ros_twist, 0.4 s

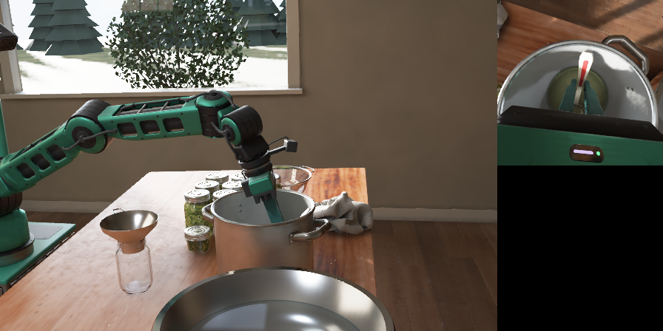R 1110 -247 125, 30 5 -95, 14 -99 -1, 19. Camera 1253 -1371 622, -18 94 -28, 98 18 -4

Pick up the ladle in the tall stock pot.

twist: {linear: {x: -0.001, y: -0.002, z: 0.004}, angular: {x: -0.01, y: -0.06, z: -0.02}}
gripper: {position: 0.000}
